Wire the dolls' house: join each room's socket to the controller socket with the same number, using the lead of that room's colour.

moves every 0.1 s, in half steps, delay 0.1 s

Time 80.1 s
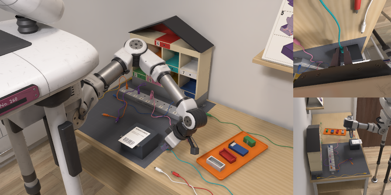C532 R512698477462587532438501422011e478616527

R456426558484492482500
R449444571484492482500
R442464581486490480500
R439476586487490479500
R441484588487492479500
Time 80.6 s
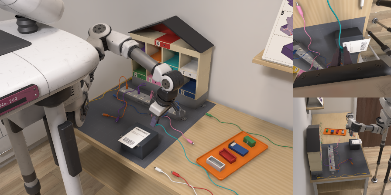C532 R499683494476596517444501417011e438610539

R442482589487492479500
R446476590489492480500
R452466590489492480500
R463456590487492479500
R476444589489490477500e407520469
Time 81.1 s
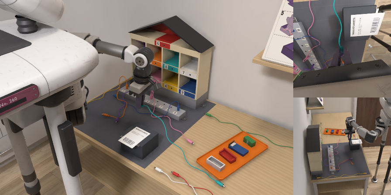C532 R487677515492600505450501414011e404617538

R491432585490490479500e438508474
R503424579490492479500e465506484
R510420575489492477500
R515416572490492476500
R520414571490492476500
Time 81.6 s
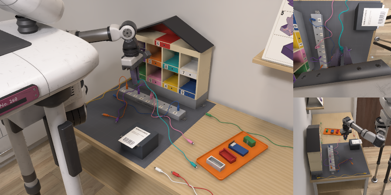C532 R486657538515599493457500410011e389621533

R520416571490490476500
R525420574490490476500
R532434569492492475500
R540492540492492475500
R542554503492490475500
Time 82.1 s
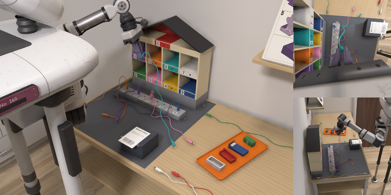C532 R493637556537592487464501407011e394623536

R535592476493490476500
R528602463494490475500
R524602459494492475500
R524600459494492475500
R524600459493492476500
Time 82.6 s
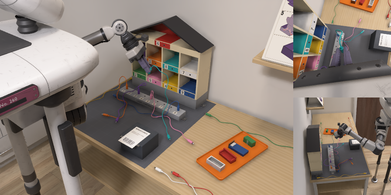C532 R501661549557581485472501404011e384647534

R524600459493492476500
R527600465494492475500
R531598475494492475500
R538592490496492476500
R542584509497492477500
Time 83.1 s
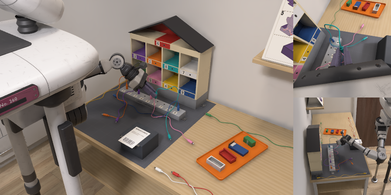C532 R508687541575565485480501402011e380674525

R540560525
R531536531499498496500
R517514523
R506504508
hold
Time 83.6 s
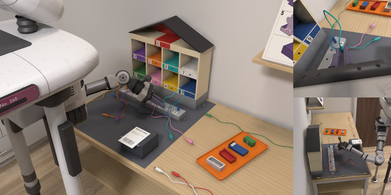C532 R516698546580558486482501402011e385681524

hold
hold
hold
R520498523
R540498545
R544506552
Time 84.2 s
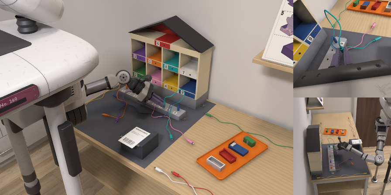C532 R518698549580558486482501402011e389680528

R535514544
R521518527
R513520513
R504518504
R501514501
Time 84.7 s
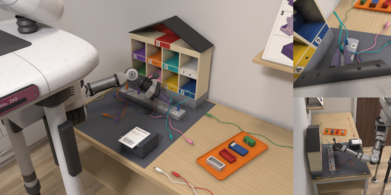C532 R525702557580558486483501402011e395681530

R499512499
R499512499
R500512500
R500514500
hold
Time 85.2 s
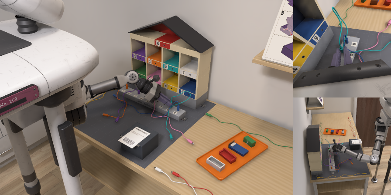C532 R525704557580558487483501402011e395682530

hold
hold
R500516500
R500520500
R499524499
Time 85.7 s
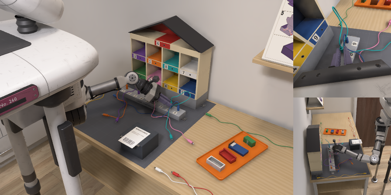C532 R525705557581557487483502402011e395683529

R499528499
R499528499
R500528500
hold
hold
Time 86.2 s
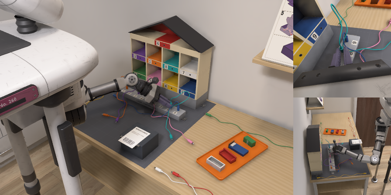C532 R525706557582556487483502401011e395685528

R501508499
R501500499
R501496499
hold
hold
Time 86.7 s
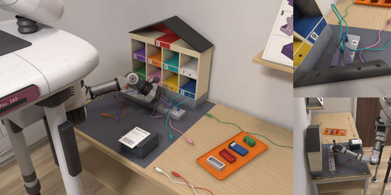C532 R525706557580559487483501401011e395683529

R499496499500500500515
hold
hold
hold
hold
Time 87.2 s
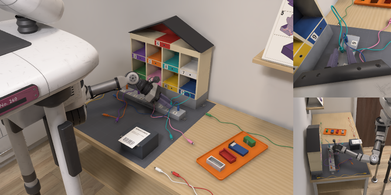C532 R525706556580559487483501401026e395683530

hold
R489490500
R469468500
R449446489501504507500
R438434469503510520500
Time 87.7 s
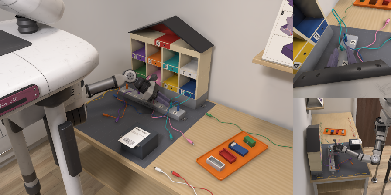C532 R519700556579560486482501402026e391679529

R442436442507514530500
R455452415508516534500
R475472395507516535500
R492490387508516534500
R504504385508516534500
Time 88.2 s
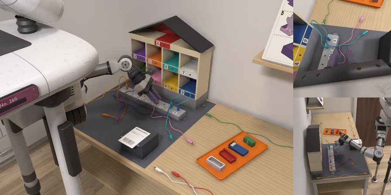C532 R509690534557580483469502405026e387658534

R511512387510516533500
R514516387510516533500
R517518387513516533500e603442541
R516518388514516531500
R517518390514516531500
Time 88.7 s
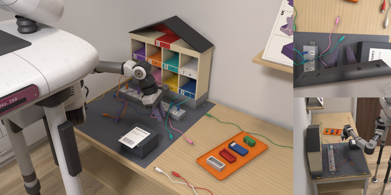C532 R512693508532594486457501410026e404644542

R516518391513514530500
R516516391514514528500
R516516391517514528500
R516518391517516528500
R517518393517516528500
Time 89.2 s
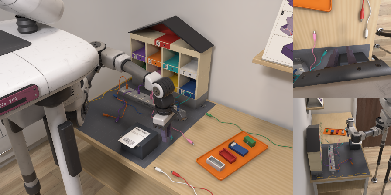C532 R516698479505600498446501416026e443631544

R514516393517514528500
R513516397517514525500
R513516405517512523500
R510512431513510516500
R504504465
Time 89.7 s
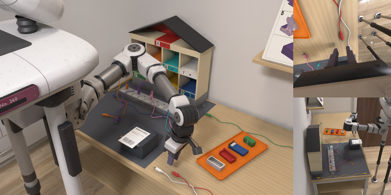C532 R519702452483597516436501424026e489627522

R500500492
R500500500500500500500
hold
hold
R504514501508500511500
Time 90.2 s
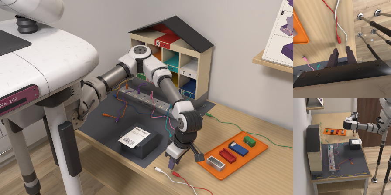C532 R519702451482597517435501424026e490627521

R507528501518500524500
R510536499523500528500
R507536499523500528500
R506536500523500525500e551514438
R504534499518500521500e542500441
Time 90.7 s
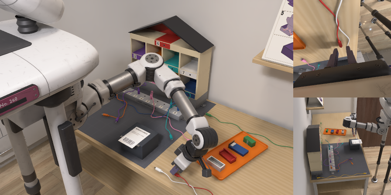C532 R521711451461586533435500424026e503632507

R504528499511500511500
R503520500
R500512503
R500504500
hold
R500504500500500500474
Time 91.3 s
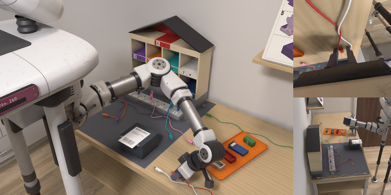C532 R522715451457582538435501424026e507632502

hold
hold
hold
hold
hold
hold
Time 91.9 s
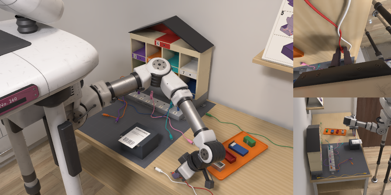C532 R522715451457582538435501424011e507632502

hold
R499480501
R499454501497500497500
R497424506492492489500
R493406513487482482500
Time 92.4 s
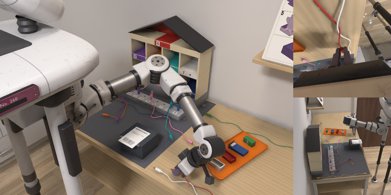C532 R521706451459584535437501423011e504627505

R487404530483476477500
R479414549482474476500
R469436571483474475500
R463456585486476475500e363474592
R462478595487476473500e354522595
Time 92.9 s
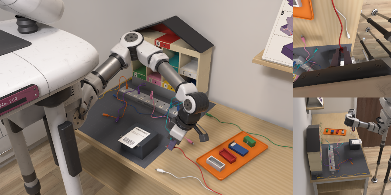C532 R515687465474596514455501411011e476613527

R462492598489476472500e343538586
R460498599489476472500e334534566
R459498600492476472500e329524544
R457500599493476470500
R456502600493474470500
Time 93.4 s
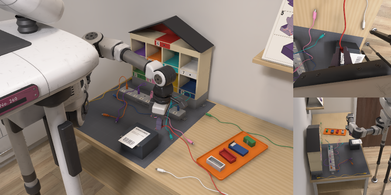C532 R506686488495600502473500404011e442620542

R455500599494474469500
R452500596496476470500
R450500595499476470500
R448500595500476469500
R446500593500474469500
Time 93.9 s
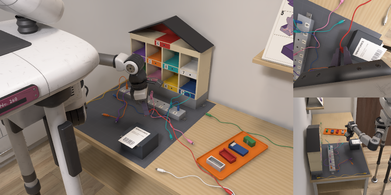C532 R495686514523597499495500400011e398631539

R445500592501474470500
R445500592504476470500
R442500592506476469500
R445500592506476469500
R452500593507476470500e446572426
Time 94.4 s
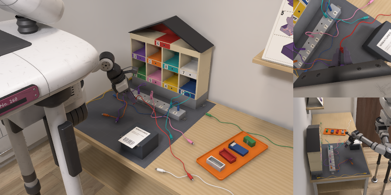C532 R480686538548587509517500401011e366648520

R474500593509474472500
R504502589509474472500
R548510565511476472500
R579520540513476470500
R586536533514476472500
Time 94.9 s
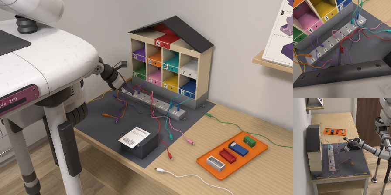C532 R484688559566569529540500408011e362667511

R572550538513478476500
R551552537509486483500
R534542528
R517524514501498499500
hold
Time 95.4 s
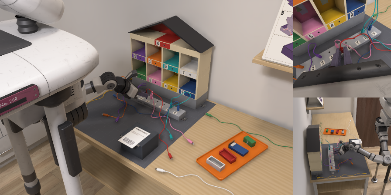C532 R496698567571558540549500413011e371682512

hold
hold
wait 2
R530498507
R557500514
R564506513
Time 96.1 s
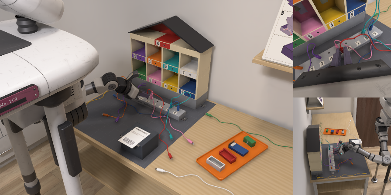C532 R500698568571558540549500413011e376683517

R549512510
R531518506
R516520504
R504518501499500499500
R500512500
